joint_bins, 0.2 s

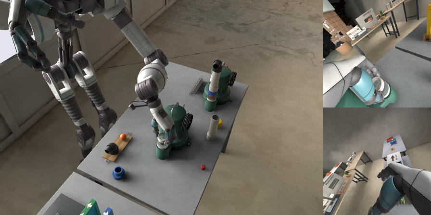R joints 21 121 25 125 -99 70 -25, 619 -372 784, 79 34 -51, 22 -93 -28, 119, tips 21 -14 152, 30 130 154, 6 130 155. L joints 51 18 -50 107 8 -90 53, 672 -31 145, 0 -1 -100, -100 0 0, 45, tips 22 -25 154, 34 -89 155, 9 -90 155. Torso joints 515. Base. Camera 1171 -657 1125, -45 55 -70, 77 64 1

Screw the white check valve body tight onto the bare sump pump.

127 129 129 128 128 128 129 255 128 128 128 128 128 128 128 128 128 138 148 123 126 182 173 63 59 129 114 124 127 133 127 127 135 125 128 128 128 128
